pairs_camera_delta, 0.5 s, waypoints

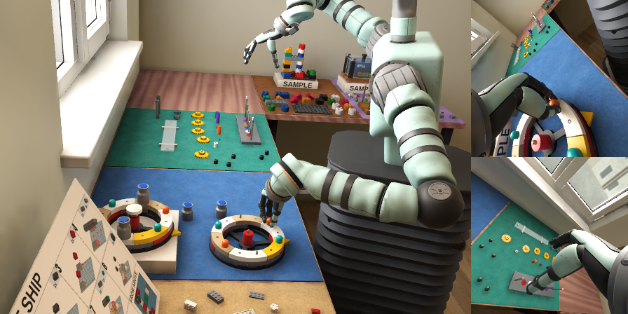R 82 -295 1500, -8 90 43, -96 -18 21, 81, tips 13 -10 103, 18 89 104, 3 90 105. L 84 153 1165, -8 90 43, 33 43 -84, 8, tips 13 -26 104, 17 -49 105, 3 -45 105. Base. Camera 1428, 8 -90 -43

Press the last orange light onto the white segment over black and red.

R: position x=+0 y=+0 z=-2 | L: position x=-22 y=-23 z=+3 rotation rx=+0.0 ry=+2.6 rz=+1.3 grip=+15 thumb thumb_x=+0 thumb_y=+8 thumb_z=-1 index index_x=+0 index_y=-9 index_z=+0 middle middle_x=+0 middle_y=-12 middle_z=+0 | base forward=+0 left=+0 turn_left=+0.0
